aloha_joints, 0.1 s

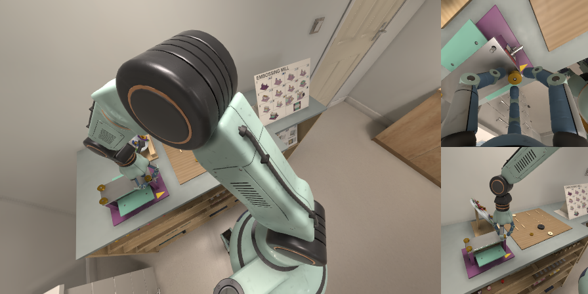R joints -40 30 99 -5 47 -166, 385 329 125, 0 -1 -100, -87 -50 1, 36, tips 0 -26 146, 22 13 146, -23 13 147. Torso joints 309. Base. Camera 33 176 691, 50 -27 -82, -47 -88 0
[-0.703, 0.524, 1.734, -0.086, 0.824, -2.900, 0.25, 0.000, -0.026, 0.146, 0.022, 0.013, 0.146, -0.023, 0.013, 0.147, 0.309, 0.000, 0.000, 0.000]

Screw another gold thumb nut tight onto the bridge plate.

[-0.703, 0.524, 1.734, -0.086, 0.824, -2.898, 0.21, 0.000, -0.022, 0.146, 0.018, 0.010, 0.146, -0.018, 0.010, 0.147, 0.309, 0.000, 0.000, 0.000]
